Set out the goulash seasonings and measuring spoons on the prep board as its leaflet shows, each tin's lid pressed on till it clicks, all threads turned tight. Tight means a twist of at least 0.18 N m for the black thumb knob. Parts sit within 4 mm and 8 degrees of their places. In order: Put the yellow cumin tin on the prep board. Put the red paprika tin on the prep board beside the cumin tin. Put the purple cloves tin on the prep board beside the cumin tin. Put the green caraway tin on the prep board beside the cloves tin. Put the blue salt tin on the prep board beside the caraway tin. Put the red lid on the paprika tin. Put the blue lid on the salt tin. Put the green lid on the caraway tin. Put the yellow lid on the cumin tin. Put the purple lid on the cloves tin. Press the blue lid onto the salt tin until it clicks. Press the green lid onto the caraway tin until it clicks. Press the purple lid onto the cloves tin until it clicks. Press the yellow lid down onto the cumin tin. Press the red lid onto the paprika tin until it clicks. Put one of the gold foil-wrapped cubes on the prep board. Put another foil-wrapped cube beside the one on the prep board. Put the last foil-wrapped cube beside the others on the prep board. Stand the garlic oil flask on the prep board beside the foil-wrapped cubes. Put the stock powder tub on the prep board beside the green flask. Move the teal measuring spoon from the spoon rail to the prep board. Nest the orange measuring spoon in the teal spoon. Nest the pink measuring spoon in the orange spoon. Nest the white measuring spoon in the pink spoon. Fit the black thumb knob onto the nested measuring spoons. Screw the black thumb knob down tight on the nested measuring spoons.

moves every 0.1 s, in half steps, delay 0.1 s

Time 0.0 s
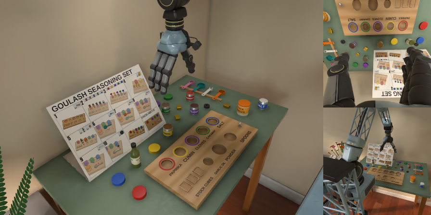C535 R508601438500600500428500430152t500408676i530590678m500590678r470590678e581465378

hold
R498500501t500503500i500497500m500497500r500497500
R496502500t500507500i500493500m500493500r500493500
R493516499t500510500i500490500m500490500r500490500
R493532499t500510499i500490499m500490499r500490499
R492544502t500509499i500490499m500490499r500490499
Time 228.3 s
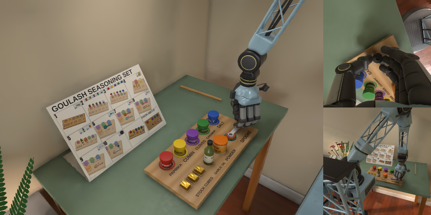C535 R577658442500600500506500400025t500476675i530518676m500524678r470518676e608482407

R501498497500608500500t500513495i500497499r500497499
R501498497499608498500t500514495i500497499m500488496r500497499
R501498497499608498500t500515495i500497499m500487496
R501498497500608500500t500513496i500499500m500488497r500499500
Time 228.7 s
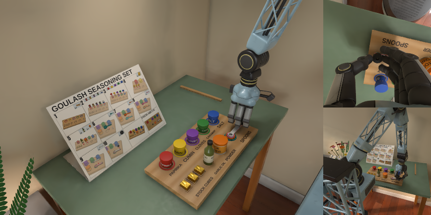C535 R577658442500600500431500427024t500476675i530515675m500524678r470515675e598481404

R500498496500606500500t500512496
R500498496500606500500t500510497i500501501m500489497r500501501
R498500497499608498500t500508497i500502501m500490497r500502501e446498485
R498500497499608498500t500507498i500503501m500491498r500502501
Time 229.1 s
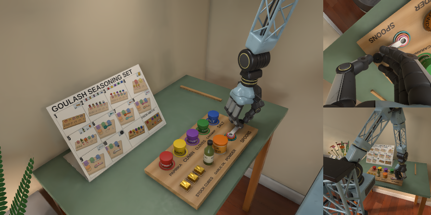C535 R578658442499600500400499500024t500477675i530515676m500525679r470515676e588480402

R496498497500606500500t500505499m500492498r500503501
R498498497500606500500t500505499i500503501
R498500497500608500500t500505499m500493498
R496500497500608500500t500504499r500502501e443506484
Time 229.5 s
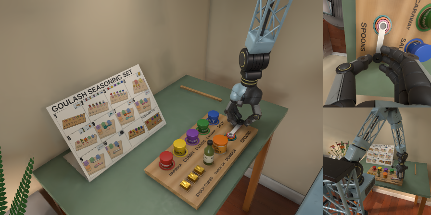C535 R578657441500600501431499573025t500476676i530518677m500525679r470518677e579480399

R497500499500608500500t500503499m500493498
R497500499500606500500i500501500m500494498
R497500499500606500500t500502499i500502500r500501500
R497500499498608501500r500501500
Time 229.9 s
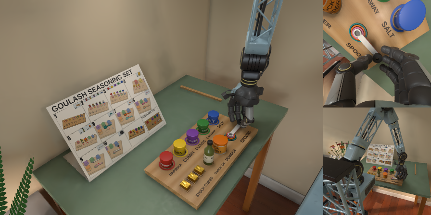C535 R578657441500600501506499600026t500475676i530519677m500524679r470519678e567482395

R497500499500608500500m500493498
R497500499499604498500t500505498i500499500
R497500499500602500500t500507497i500498499m500492497r500498499
R498500501500600500500t500508497i500497499m500491497
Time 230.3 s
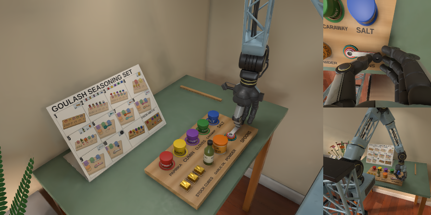C535 R577657441500600500576500565026t500475676i530520677m500524679r470520678e556486392

R500500500500598500500
R498500501500596500500t500509497i500498500m500490497r500498499e443526479
R501500502500594500500t500510497i500498500m500489497
R501500502499592498500r500498500
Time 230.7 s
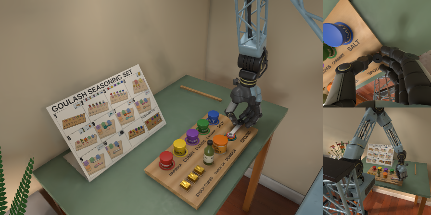C535 R577658441500600500600500497025t500476675i530517676m500524679r470518676e544491388

R503500501499590498500
R503500501502590499500t500509497
R503500501502590499500t500507497i500501500m500491497r500501500
R503500501500590500500t500506498e461528487
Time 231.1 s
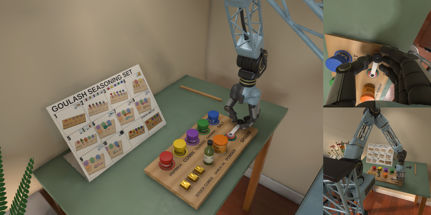C535 R577658441500600500575500434025t500476675i530516676m500524679r470516677e535496385

R503500498500588500500t500505499i500502501m500492498
R503500498500586500500m500491498
R503500498500582500500t500503499i500501500m500496499
R502500499500574500500t500501499i500499499m500501500e472524491
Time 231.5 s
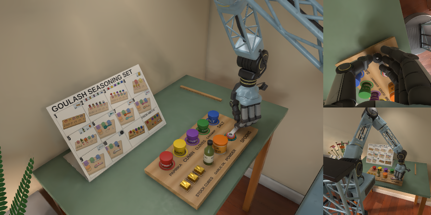C535 R577657442500600500519500402024t500476676i530518677m500523679r470517677e529501382

R500500500500556500500t500500499i500500499m500502500
R502500499500528500500r500501500
Rt500500499i500502500m500501500r500502500
Rt500499500m500501500
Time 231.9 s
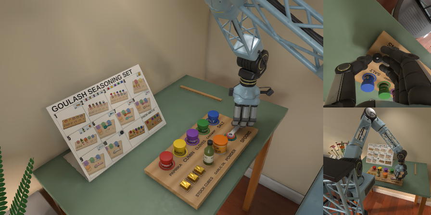C535 R577657442500600500486500401028t500474675i530517676m500526679r470518677e526504381

Rt500496500i500505500m500504500r500505500
Rt500494500i500508501r500508501
Rt500493500i500509501m500503499r500508501
R500500500500496500500t500497500i500507501m500501499r500506501
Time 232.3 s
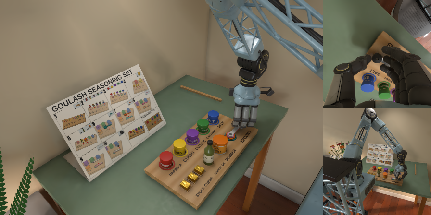C535 R577657441500600500486500401036t500470675i530523677m500529679r470524677e526503381

R503500501500478500500i500504501r500504501
R504498503498454501500
R505498504498432501500t500501500
R505498504498420501500e529482516
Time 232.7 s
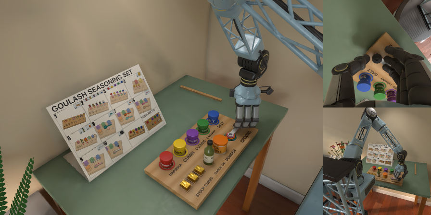C535 R578657442499600499510499401038t500468675i530529678m500529678r470528678e530501383

R503500505497412502500
R502500508497408502500
R500500509498404501500e528484514
R496498509498402501500
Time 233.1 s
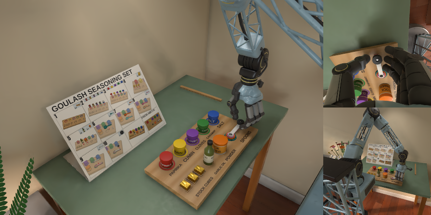C535 R578657443500600497570498429038t500468675i530529678m500529678r470529678e536497387

R491498505498402501500
R492500502500402500500
R493500499500400500500
R491500496500400500500
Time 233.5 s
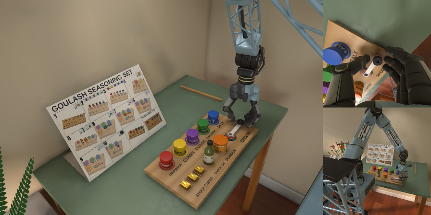C535 R577657444502600497600498496038t500468675i530529678m500529678r470529678e544492389

R491500496500410500500
R494502497500426500500
R495502496500452500500t500502500i500497500m500497500r500496500e518490504
R499504498500480500500t500504500i500496500m500495500r500495500
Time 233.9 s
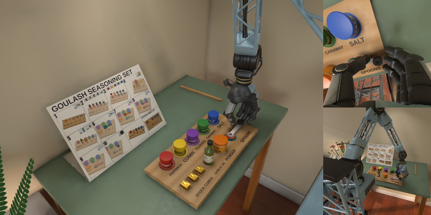C535 R575658443504600499583498555037t500469675i530529678m500529678r470529678e550488390

Ri500496500r500495500
R502502499500500500500t500504500i500496500m500495500r500495500
R502500499t500504500i500496500m500495500r500495500
Rt500504500i500496500m500495500r500495500
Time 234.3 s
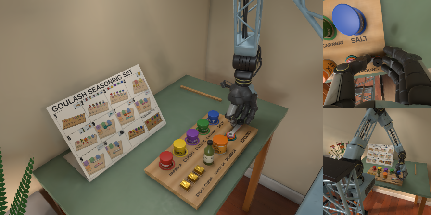C535 R575658443504600499581497559028t500473675i530524678m500524678r470523678e551488391

Rt500504500i500496500m500500499r500495500
Rt500504501i500496501m500501500r500495500
Rt500504500i500496500r500495500
Rt500505500i500495500r500495500
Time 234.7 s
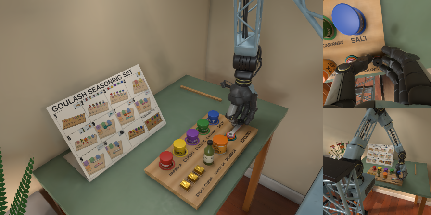C535 R575658443504600499581497559025t500476676i530519678m500524678r470517678e551488391

Rt500506500i500494500r500495500
Rr500494500
Rt500506500i500495500r500493500
Rt500507499i500494500r500492499
